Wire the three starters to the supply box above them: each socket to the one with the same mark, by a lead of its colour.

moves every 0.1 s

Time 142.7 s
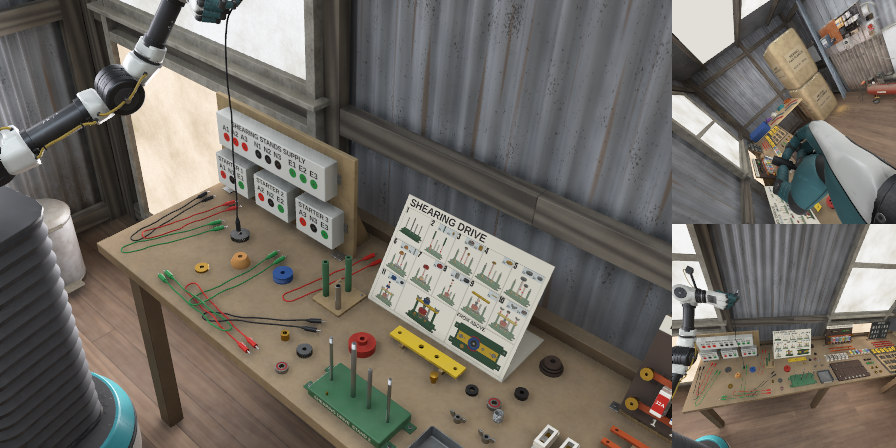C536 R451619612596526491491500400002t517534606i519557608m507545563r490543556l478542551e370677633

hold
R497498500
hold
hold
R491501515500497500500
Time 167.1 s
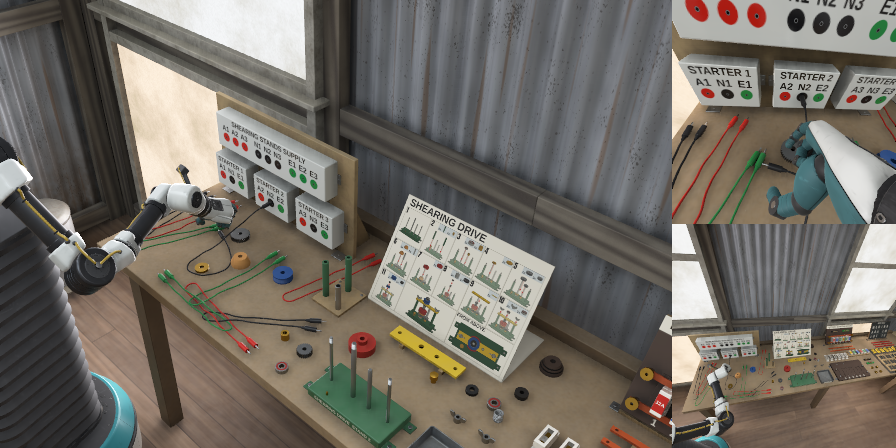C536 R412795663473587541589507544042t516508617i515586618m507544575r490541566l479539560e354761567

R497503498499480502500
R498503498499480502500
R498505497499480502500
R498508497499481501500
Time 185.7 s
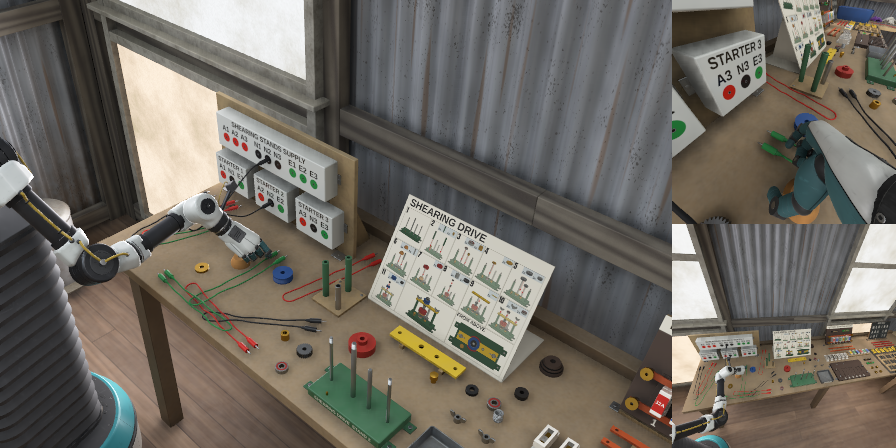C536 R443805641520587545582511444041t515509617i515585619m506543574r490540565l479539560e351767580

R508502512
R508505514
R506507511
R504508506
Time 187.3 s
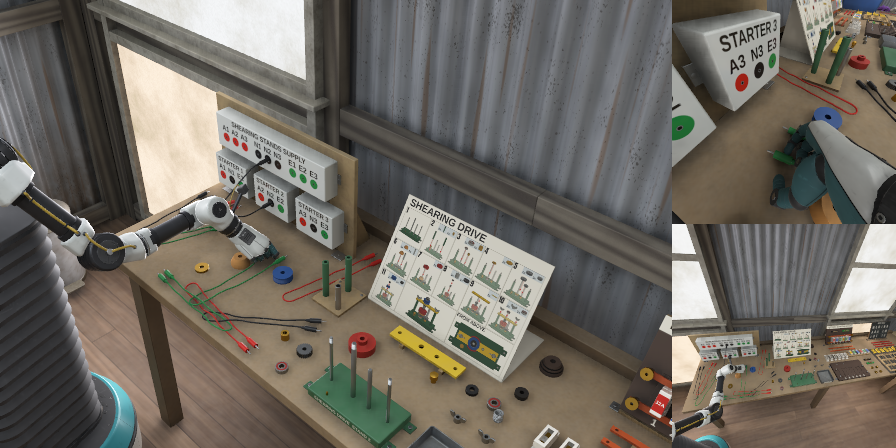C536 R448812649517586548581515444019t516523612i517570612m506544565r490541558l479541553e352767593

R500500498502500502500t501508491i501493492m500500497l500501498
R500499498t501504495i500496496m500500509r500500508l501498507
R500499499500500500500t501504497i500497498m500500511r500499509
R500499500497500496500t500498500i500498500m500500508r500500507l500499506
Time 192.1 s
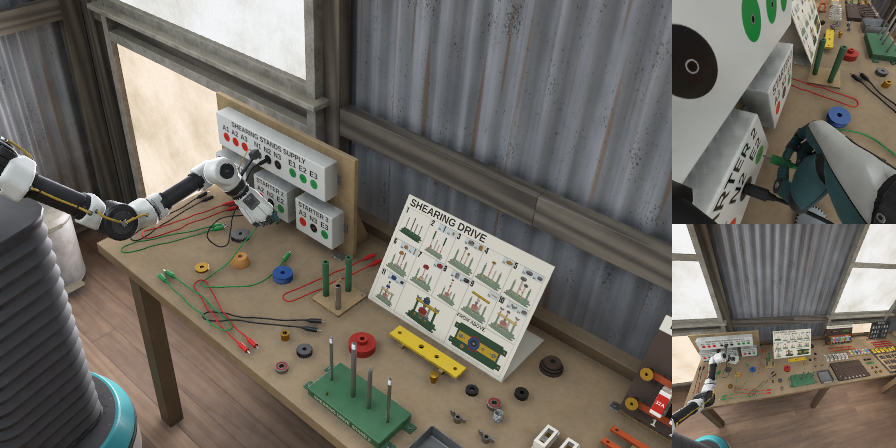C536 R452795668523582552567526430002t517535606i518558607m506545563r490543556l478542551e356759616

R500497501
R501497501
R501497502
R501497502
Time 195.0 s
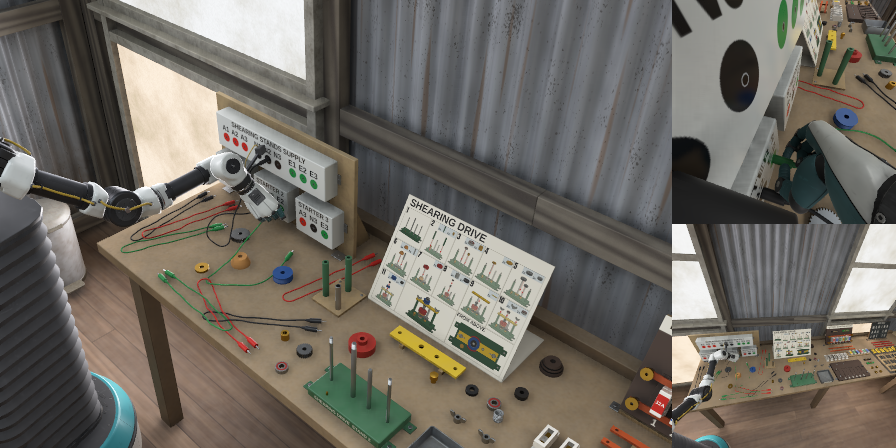C536 R456794672523583551566526429000t516537605i518559608m506545563r490543556l478541551e358754623

hold
R501496506t504519488i504480486
R500497503t504516491i504483489
R499498501t503514492i503485490
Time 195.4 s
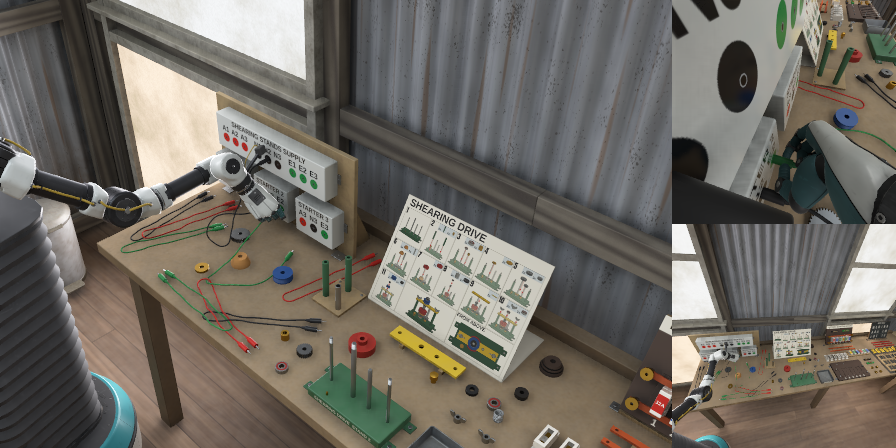C536 R456794672523582552566526430000t516537605i518559608m506545563r490543556l478541551e358754623

R498498499t503512493i503486491
R498498498t503511494i503487492
Rt501508496i501490495
Rt500503499i500497499
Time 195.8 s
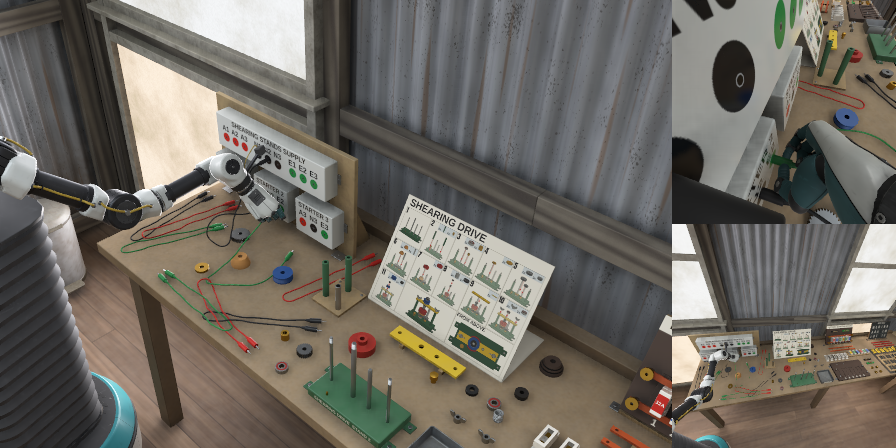C536 R455794672523582552567526430000t517537605i518558608m506545563r490543556l478541551e358755622

Rt500499500i501501500
R495498496t500497500i500503500
R491498492t500496501i500504500
R489497489
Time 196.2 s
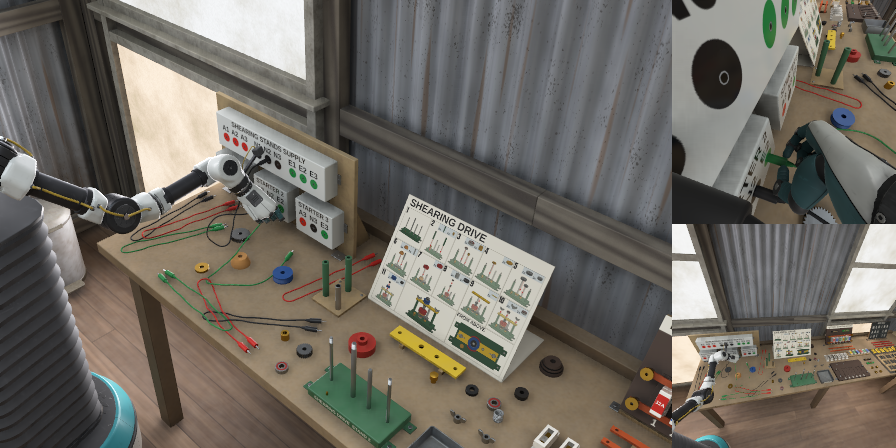C536 R454794670523582552567526430005t517534606i518562608m506545563r490543556l478541551e358757619

R488496489t500498500i500502500m500500502r500499501l500499501
R488496489m500499506r500497503l501497503
R488496489t500494500i499505500m500498507r500498506l500498505
R487495487t499484502i497516501m500499507
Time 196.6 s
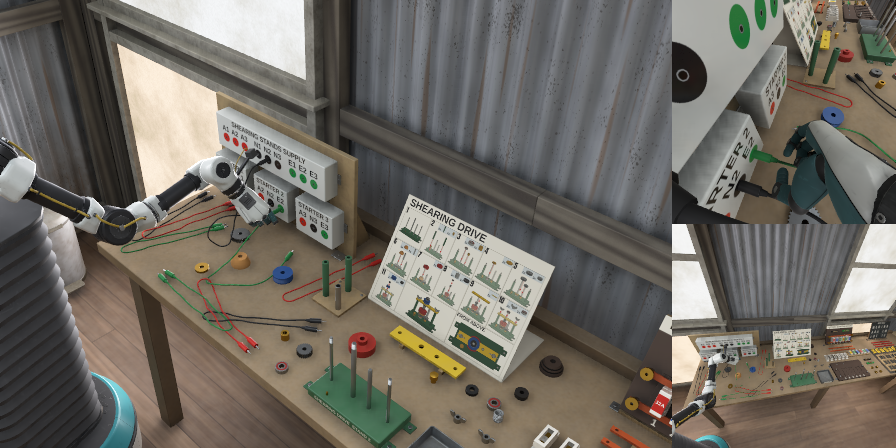C536 R449793665523582552567526430011t517529606i518566608m506543569r490540560l478539555e356761613

R485494485t497480510i497521510m500500506r500500503l500500502
R485495483500499500500t497484509r500500502l500501503
R488495482499497499500t498491507r500500502
R495497479498494499500t500495503m500500501r500500502
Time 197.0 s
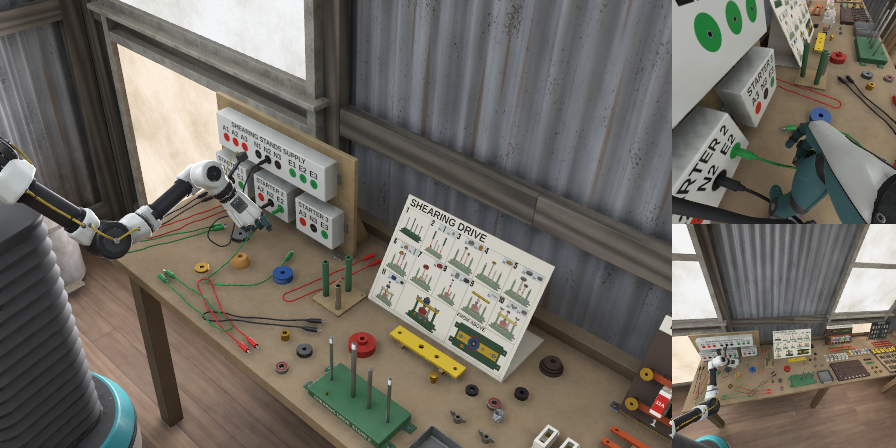C536 R444792658522583552569525432040t514510616i515585618m506543574r490540563l478540558e354765603

R501498477498490498500r500500502l501500501
R507500476498488498500t501499501r500500502
R509501477497486497500r500500502
R511501478497486497500l500499501
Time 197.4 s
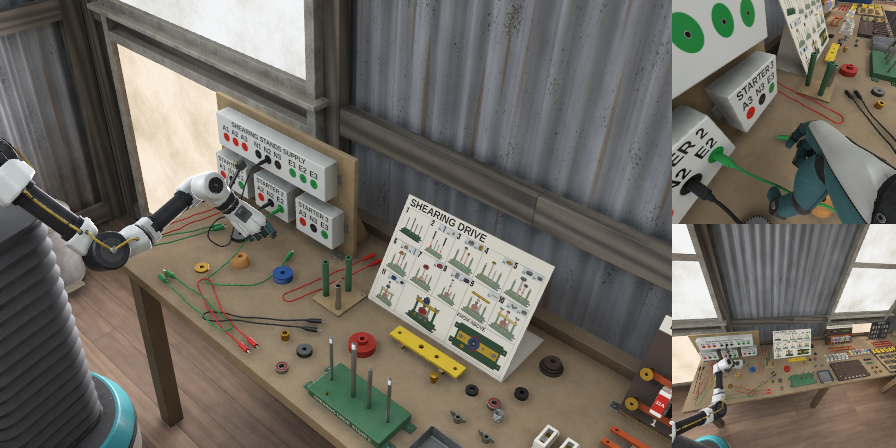C536 R447793649516584552580520444041t515508617i515585618m506543574r490540566l479540559e357764589

R511501478497486497500
R511501477497486497500
R511502477496486497500
R511504479497487496500
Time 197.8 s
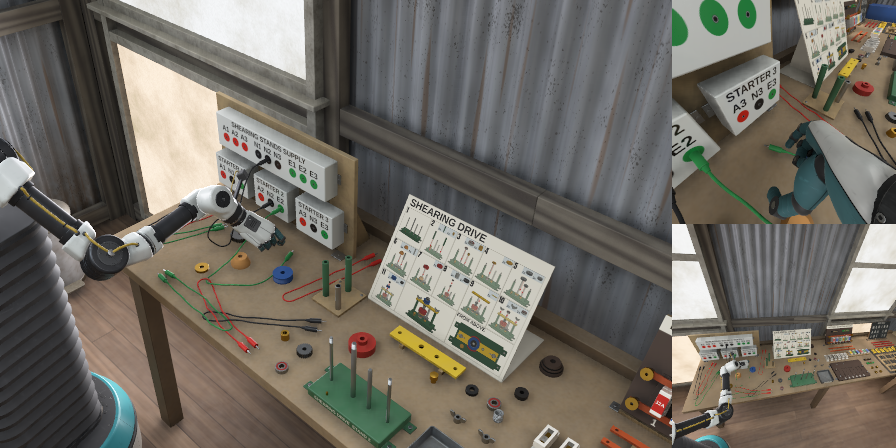C536 R451794641510586551589515458041t515508617i515585618m506543574r490540566l478539559e361758576

R510507483497489497500
R508512490498491498500
R505514497499495499500
R502515502500497499500
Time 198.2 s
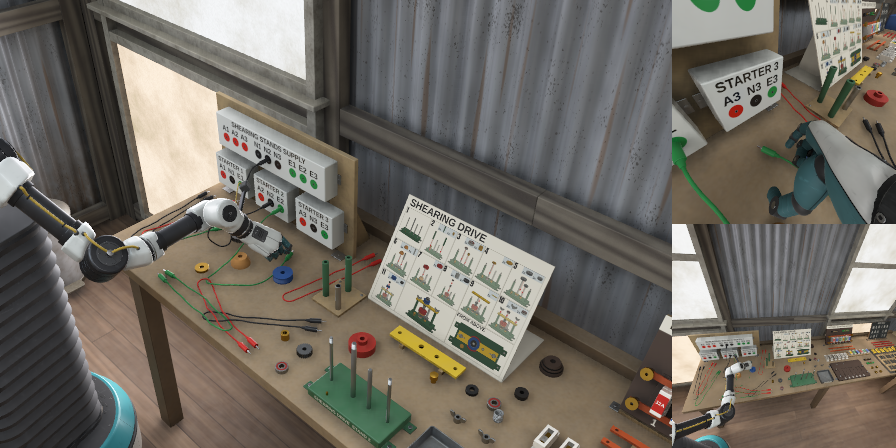C536 R455800636506587549595511469041t515508617i515585618m506543574r490540566l478539559e361756573

R501513504
R500508503
hold
hold
hold
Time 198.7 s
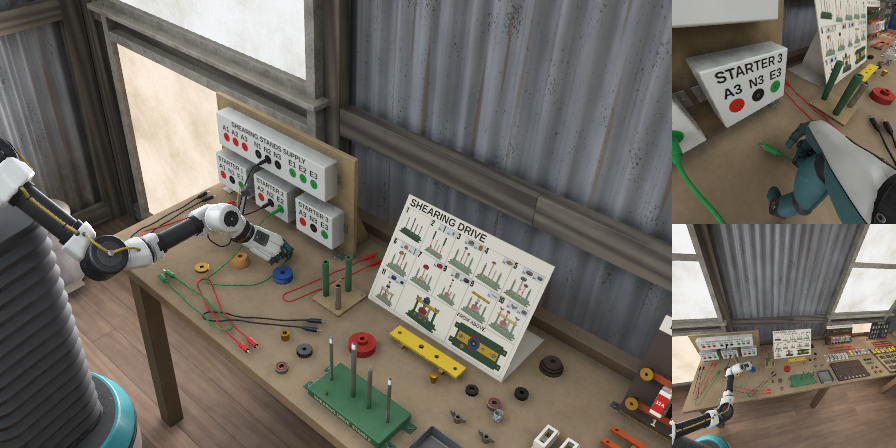C536 R456803637506587550595511470041t515508617i515585618m506543574r490540566l478539559e360758576

R501500507499501500500
R504503514
R504506517499501500500
R502507513
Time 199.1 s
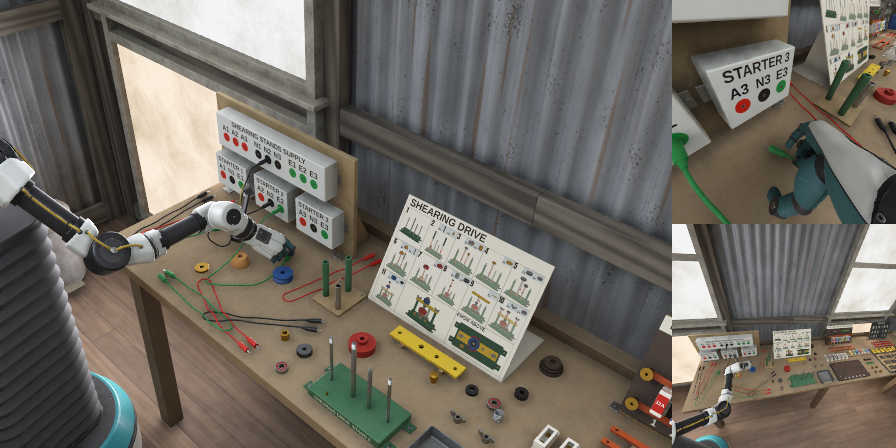C536 R457805641506587549595510469041t515508617i515585618m506543574r490540566l478539559e360760583

R500508508
R499509504t500502496i500497496
R497508503t500503500i500497500
R494506505t500507499i500493499m500500498r500500498l500501498
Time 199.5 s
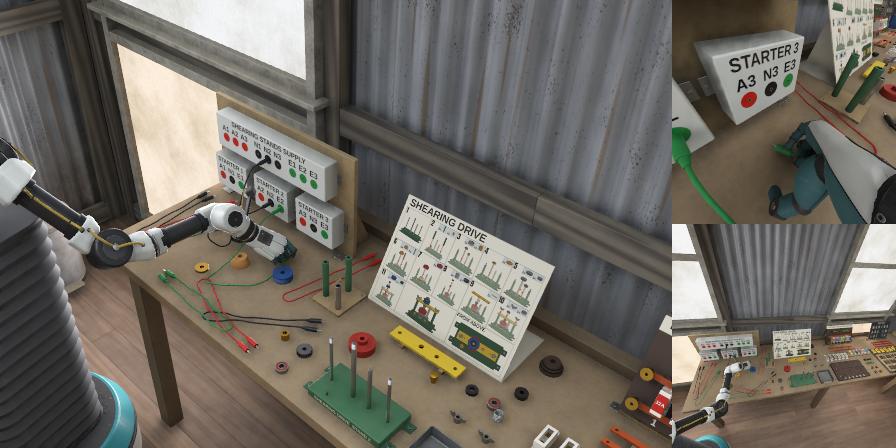C536 R458809644506587548594510469039t515510616i515583616m506543574r490540566l478539559e359761588

R492505506501500501500t501509499i501491499m500500497r500500497l501500497
R492506506t500504498i500496498m500500497r500500497l501500497
R494504504500501501500t500501499i500499499m500500497r500500497l501500498
R495503503500501501500t500500499i500500499m500500497r500500497l500501498
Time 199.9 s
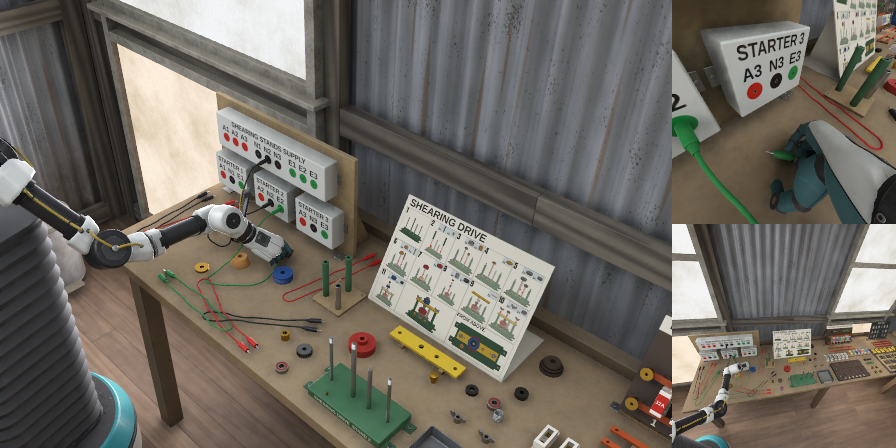C536 R455811646506587549594511469029t515516615i516577615m506543571r490540563l479539556e358763589

R497503502500500502500t500502499i500498499m500500497l500501498
R499503501t500503499i500497499m500500497r500501497l500501498
R500502500501500503500t500504498i500496499m500500497l500501498
R500501499501500503500t500502498i500498499r500501498l500501498
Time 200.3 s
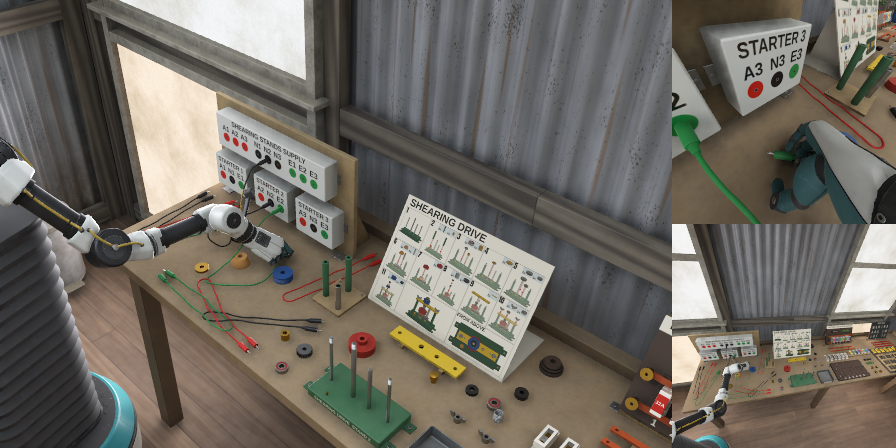C536 R455812646504587549594513469025t515519613i516575613m506544567r490541559l479541554e358762590

R500501499501500503500t500504497i500496498m500501498r499501498
R501500499501500503500t501501499i500499499m500501498l500501498
R501500498t500503498i500497498m500501498r500501498
R501500498500500500500t501507493i501494494m500501498r500501498
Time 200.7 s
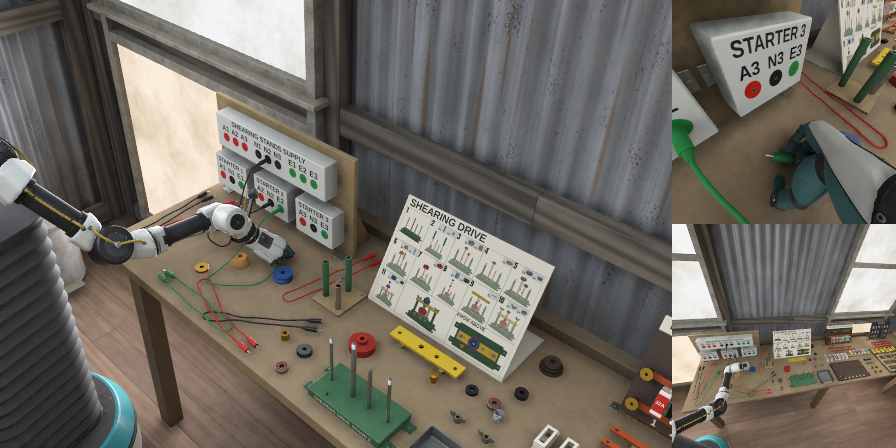C536 R456812646501586550594517469021t516522611i517571610m506545564r490542557l478542552e360761591

R500501499498500495500t501508493i501493494
R500501500497500491500t502508495i502493496m500500499r500501499l500500499
R499503500497500489500t502506498i501495499
R500503499497500489500t501505499i501495499
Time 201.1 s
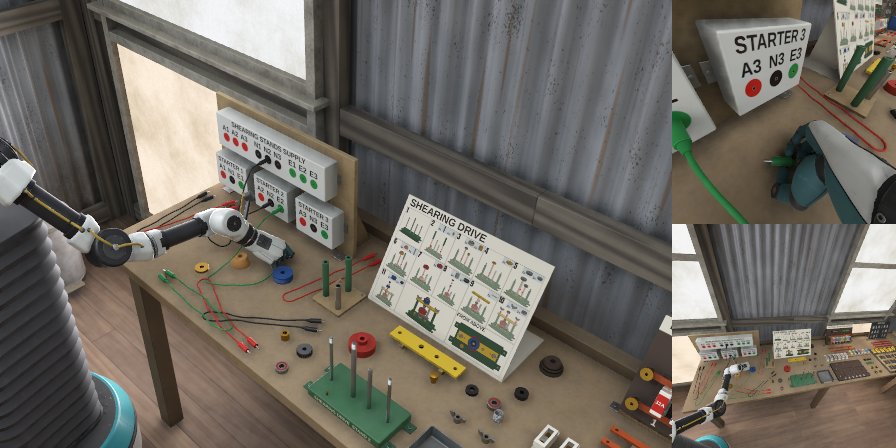C536 R457814646510588547595506468007t517532604i519563605m506545563r490543556l478542550e357763591

R499502499498500492500t501505499i501495499
Rt501505499i501494499
Rt501505499
Rt500506498i500494499
